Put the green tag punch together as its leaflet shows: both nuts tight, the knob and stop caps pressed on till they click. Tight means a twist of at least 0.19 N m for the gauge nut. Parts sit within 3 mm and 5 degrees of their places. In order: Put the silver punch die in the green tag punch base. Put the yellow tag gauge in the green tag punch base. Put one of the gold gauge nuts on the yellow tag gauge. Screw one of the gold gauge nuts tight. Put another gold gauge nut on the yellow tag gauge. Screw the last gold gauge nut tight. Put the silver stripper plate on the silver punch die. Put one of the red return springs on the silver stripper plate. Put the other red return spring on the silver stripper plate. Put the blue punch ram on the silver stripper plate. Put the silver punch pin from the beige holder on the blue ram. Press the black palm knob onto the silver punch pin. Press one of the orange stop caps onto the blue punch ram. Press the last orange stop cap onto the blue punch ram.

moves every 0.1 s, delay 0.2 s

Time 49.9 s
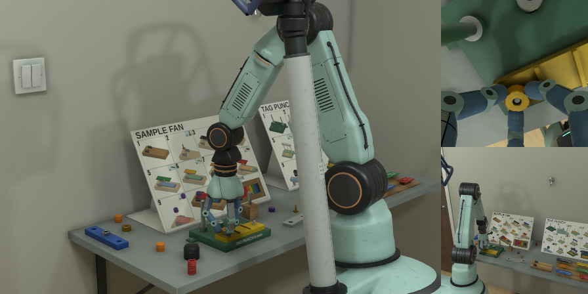C514 R503655650500600500599500483024t500482645i520511647m483511646e547522623

R500496500500443500500
R500499500500442500500
R500500500500443500500t500498501i501501500m498501501
R500500500501442500500t500497501
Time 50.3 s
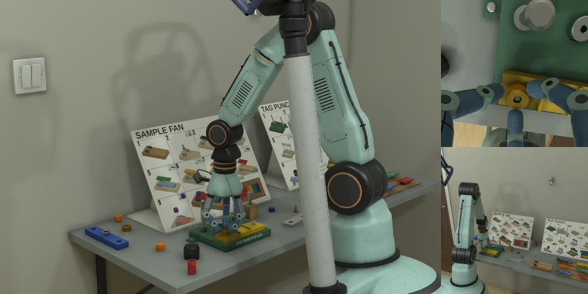C514 R503654650501600500581500558029t500479645i521511647m482512646e548522623

R500500501501443500500m498501501
R500501500500443500500m499500500
R500501500500443500500i500501500m499500500
R500500500500443500500t500499501m499500500
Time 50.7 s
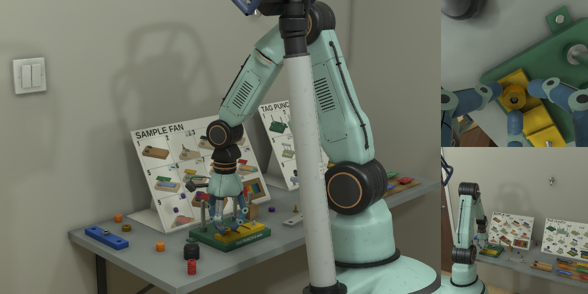C514 R503654650500600500508500600033t500476646i522512647m480513647e548522623

R500500500500442500500
R500500500500442500500t500499500m499500500
R500500500500442499500
R500500500501442499500
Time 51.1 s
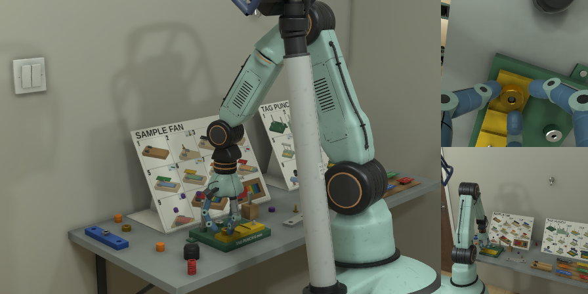C514 R503654650500600500430500571034t500475647i522512647m479512647e548522623

R500501500501443500500
R500500500500443500500
R500500500500443500500
R500500500500443500500
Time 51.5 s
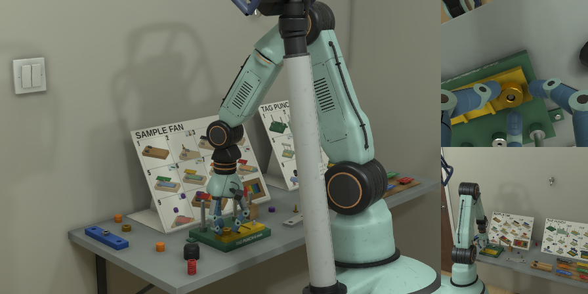C514 R503654650500600500400500492034t500475646i522513647m478512647e548522623

R500500500501442500500
R500501500501442500500
R500501500500442499500
R500500500500443499500
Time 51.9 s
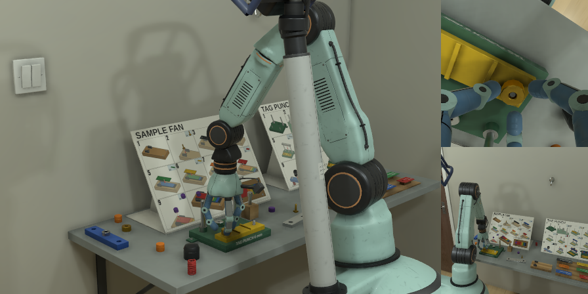C514 R503654650500600500442500419034t500475646i522513647m478512647e548522623

R500500500501443500500
R500500500501442500500
R500503500500442500500
R500505500500447500500
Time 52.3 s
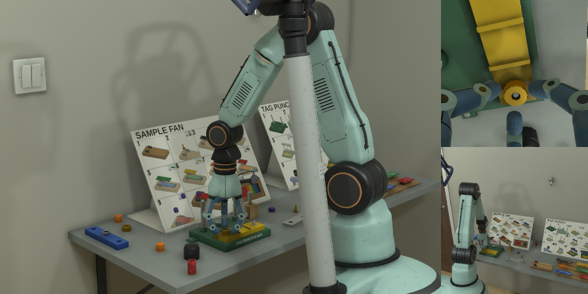C514 R503654650500600500525500403034t500475646i522513647m478512647e548522623

R500504500500467500500
R500501500500488500500
hold
hold
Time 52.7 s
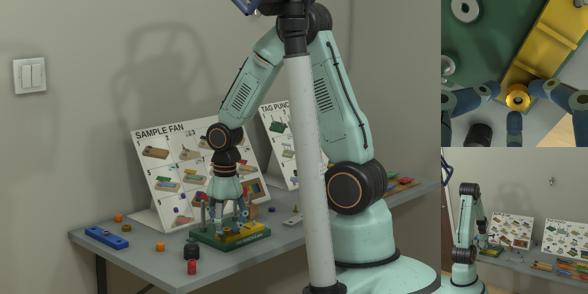C514 R503656650500600500569500428034t500475646i522513647m478512647e547523624

R500500500500501500500t500504500i495498500m504498500
hold
R500500500500501500500t500504500i495497500m504498500
R500500500500505500500t500504500i500500499m504498500
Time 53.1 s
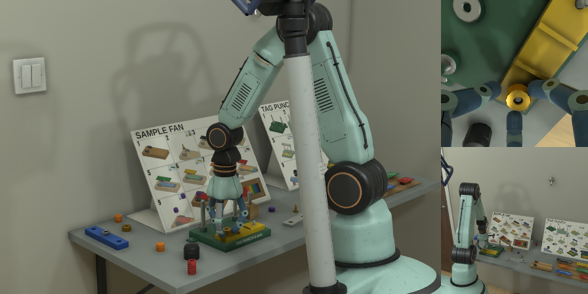C514 R503656650500600500569500427029t500478646i520512647m481511647e547523624

R500501500500525500500t500501500i496498498m502499499
R500501500500546500500t500504498i491495496m507496497
R500500500500556500500t500508496i484491493m512493493
R499500500500558500500t500511494i481490490m515491491
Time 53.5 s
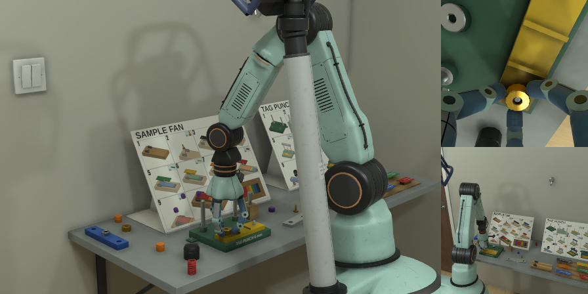C514 R503656650500600500538500407023t500481646i519510647m485509646e547523624

R499500500500559500500m513492492
R499499500500559501500i481493491m512493493
R499499499500557501500
R499499499499558501500t500511495
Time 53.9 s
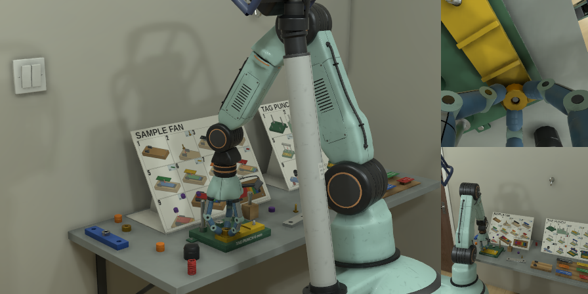C514 R503656650500600500453500412020t500481645i518508646m487507644e547523624

R499499499499559500500i483494492
R499499499499559500500
R498499499500558500500
R498499499500559500500
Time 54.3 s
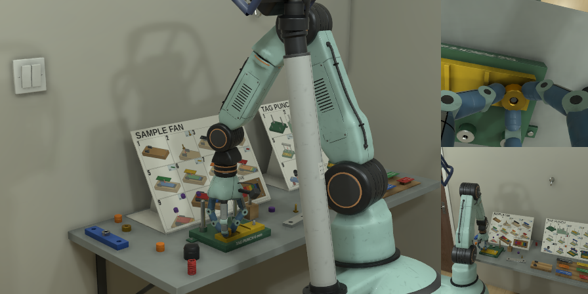C514 R504656650501600500402500479020t500480645i517507646m485506645e547523624

R498499499500559501500
R498499499500559501500i486494493m515496493
R498499499500558501500
R497500499500558501500
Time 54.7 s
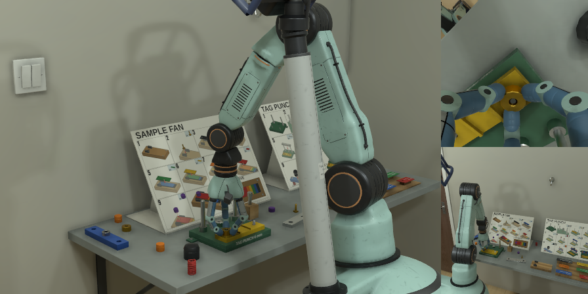C514 R504656650501600500422501562020t500481645i515508645m484506645e547523624

R497499499500558501500i488492493m517495492
R497499499499558501500
R497500499499559501500
R497499500500559501500
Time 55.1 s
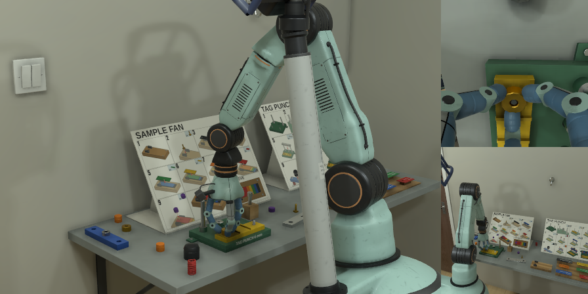C514 R504656650501600500497500600020t500482645i515509646m483508646e547523624

R497499500500558500500
R497500500500558500500
R497500500500558501500t499509496i487490492m517492491
R497499500500558501500
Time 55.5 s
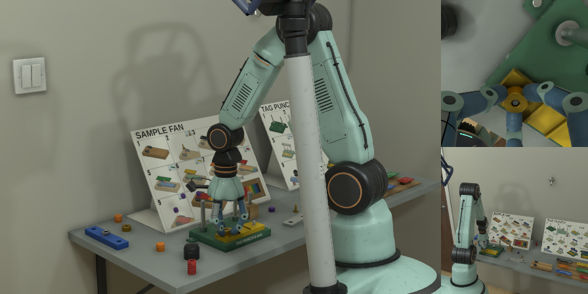C514 R504656650501600499576500565020t500483644i516510646m484509646e547523624

R498499500500559501500t499508496i485490491m517490490
R498500501500555500500
R498500501500534500500t499507496i483491491m515489491
hold
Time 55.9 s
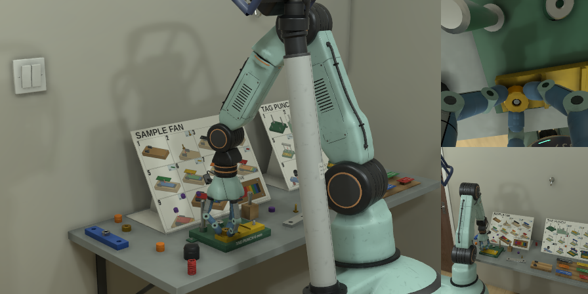C514 R504656650501600499599499486020t500484645i518509646m486510645e547523624

R498499500
hold
Rt499506498i487494494m511492494
Rt500502499i495498498m504497498
Rt500499500i501500500m499501500
R498498501500495501500t500497500i502501500m497502500
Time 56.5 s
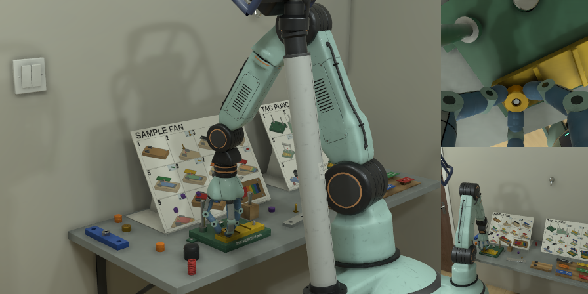C514 R504656650501600499597499475021t500483645i518509646m486510645e547523624

R499497501500488500500t500496500i502501500m497501500
R499496500501470500500t500497500
R500495499501452500500t500499500
R500496500500444500500
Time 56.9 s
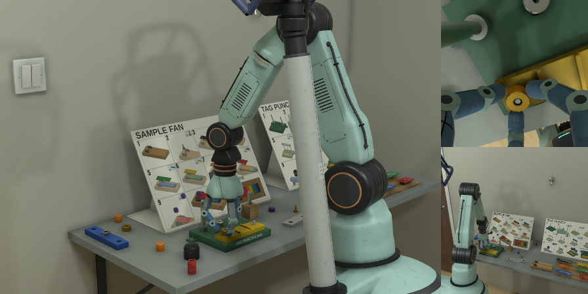C514 R503655650500600500600500498028t500479645i520511647m482512646e547522623

R500499500500442500500
R500500500500442500500t500498501i501501500m498500500
R500500500500443500500
R500500501500442500500
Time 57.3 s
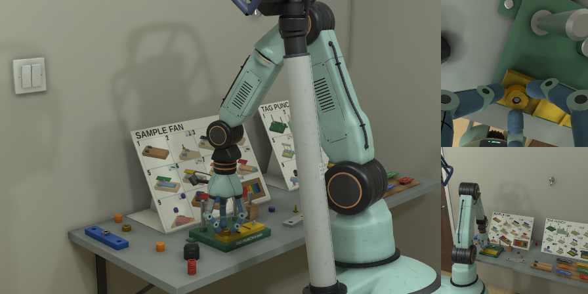C514 R503654650500600500567500574028t500479645i521511647m481512646e548522623

R500501500501442500500
R500501500501443500500
R500500500500443499500t500498501i500501500m499501501
R500500500500442499500
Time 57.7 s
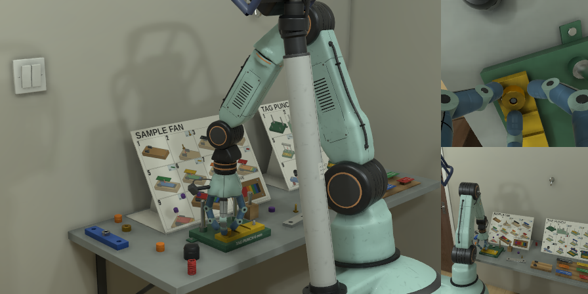C514 R503654650500600500487500599031t500478646i522512647m480512646e548522623

R500500500500443500500t500498501m499501501
R500500500500443500500m499500500
R500500500500442500500t500499500m499500500
R500501500500442500500
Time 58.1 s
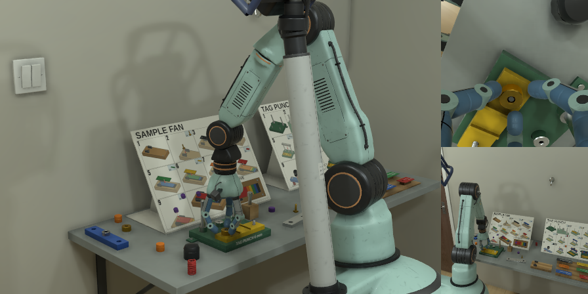C514 R503654650500600500416500554033t500476647i521512647m479513646e548522623

R500501500501443500500
R500500500501442500500
R500500500500442500500
R500500500500443499500
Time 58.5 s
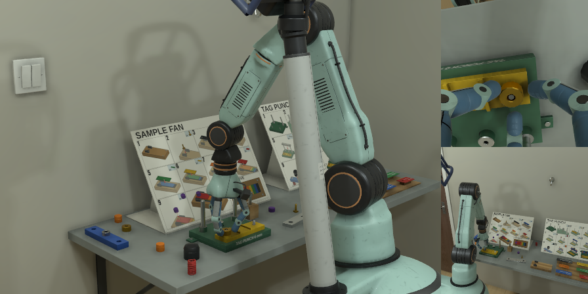C514 R503655650500600500405500470034t500475647i521512647m478513646e548522623

R500500500501442499500
R500500500501442500500
R500500500500442500500
R500500500500442500500
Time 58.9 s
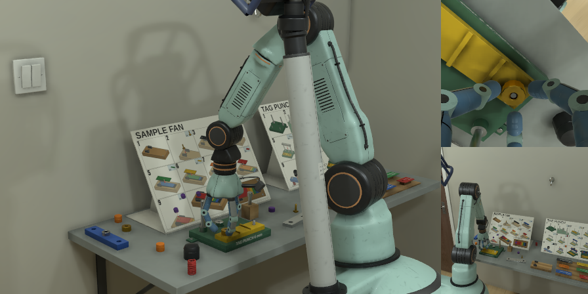C514 R503655650500600500461500408034t500475647i521512647m478513646e548522623

R500501500500442500500
R500503500501442500500
R500505500501446500500
R500504500500466500500
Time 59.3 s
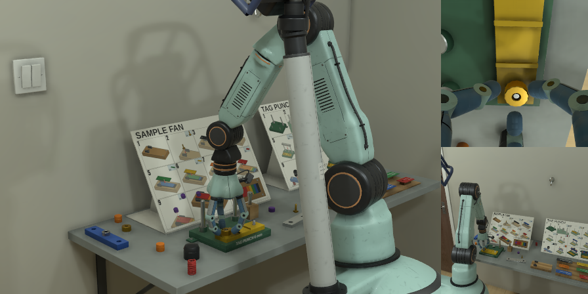C514 R503655650500600500545500411034t500475647i521512647m478513646e547522623

R500501500500488500500
R500500500i501500500
hold
Rt500505500i496497500m504498500
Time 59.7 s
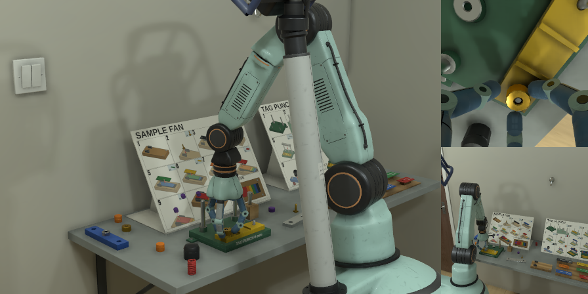C514 R503656650500600500570500428034t500475646i522513647m478513646e547523624

hold
Rt500505500m504498500
R500500500500501500500t500504500i500501500m504497500
R499500500500505500500t500501499i496498498m502499499
R499501500500523500500t500505498i491495496m507496497
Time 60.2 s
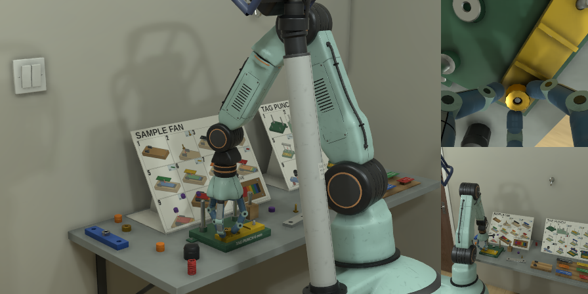C514 R503656650500600500569500428027t500480646i520511647m482511646e547523624

R500501500499542500500t500509495i484491492m512493493
R500500500499552500500t500511494i480490490m514491491
R499500500500554500500t500511495m513493493
R499499499500555500500i481493491
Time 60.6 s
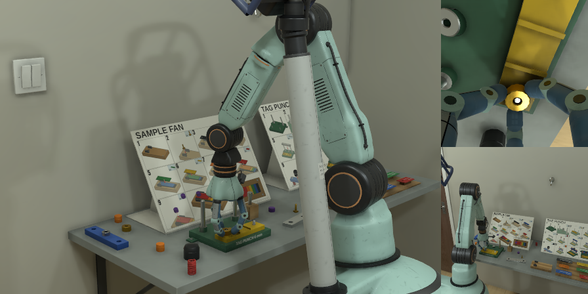C514 R503656650500600499533499406020t500483645i520508646m486508645e547523624

R499499499500554501500m512495494
R499500499500554501500
R499499499500555500500t500512494
R499499498499554500500
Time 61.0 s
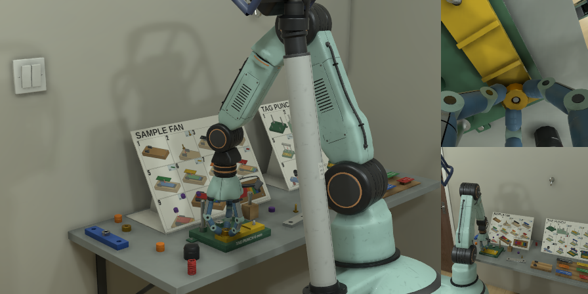C514 R503656650500600500454500411020t500482646i520507646m486506644e547523624

R498500498499554501500
R498499498500554501500
R498499498500555500500i483495492m513498494
R498500498499555500500
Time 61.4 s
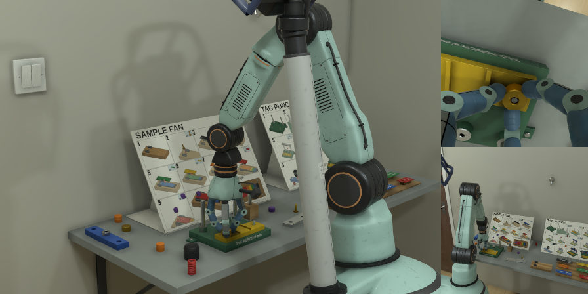C514 R504656650500600500404500471020t500481646i518507646m485505645e547523624

R497499499499554501500i486494493m515499493
R497499499500555501500
R497499499500554501500
R496499499500554501500i487492493m517498492
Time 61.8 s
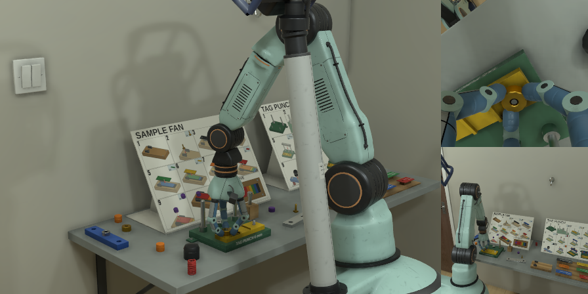C514 R504656650501600500414501550020t500482646i516508646m483505645e547523624

R496499500500555501500
R496499500500554501500
R496499500500551501500i488490493m518498492
R496499500500532501500
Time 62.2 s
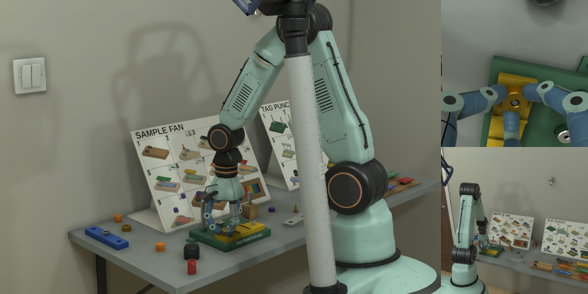C514 R504656650501600500477500597020t500483645i516509646m483506645e547523624

R496499501500512501500
hold
hold
Rt500505498i493496497m509497497
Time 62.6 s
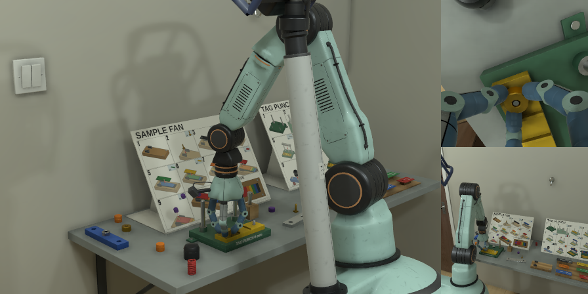C514 R504656650501600500516500599020t500483645i517508646m483509645e547523624

R497498501t500499500i500501500m501500500
Rt500498500i502501500m498501500
Rt500497500i503502500
Rm500501499
Rt500499500
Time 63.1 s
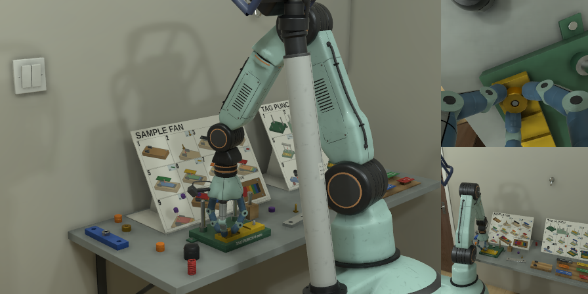C514 R503656650500600500516500599024t500482645i518508646m480509646e547523624

Rm502501499
hold
Rm503500499
Rm503500499
hold
Rt500507502i492497501m499502501
Rt500504499i491496497m508496497
Rt500514493i479489488m521489489
